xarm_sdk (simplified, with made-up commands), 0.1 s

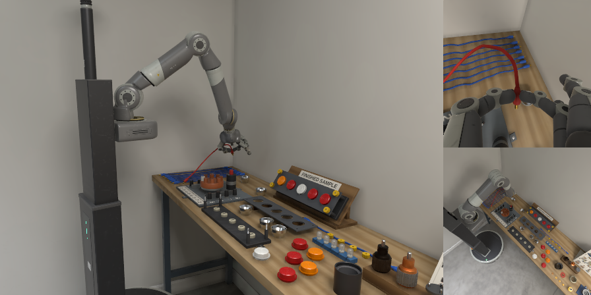R 656 9 175, 45 45 -77, 83 -54 17, 6, tips 0 -15 158, 30 93 177, 0 14 160, -30 93 177. Base. Camera -526 -1517 558, 58 80 -18, 81 -59 1
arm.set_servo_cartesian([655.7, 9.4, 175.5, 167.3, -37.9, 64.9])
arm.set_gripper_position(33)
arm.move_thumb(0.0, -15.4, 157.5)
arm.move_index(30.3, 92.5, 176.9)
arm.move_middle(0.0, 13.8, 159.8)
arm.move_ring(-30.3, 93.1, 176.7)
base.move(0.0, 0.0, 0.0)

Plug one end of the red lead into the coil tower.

arm.set_servo_cartesian([645.4, -2.1, 181.6, 174.8, -49.9, 52.6])
arm.set_gripper_position(0)
arm.move_thumb(0.0, 1.6, 146.5)
arm.move_index(30.3, 93.9, 176.4)
arm.move_middle(0.0, -13.2, 140.8)
arm.move_ring(-30.3, 94.0, 176.0)
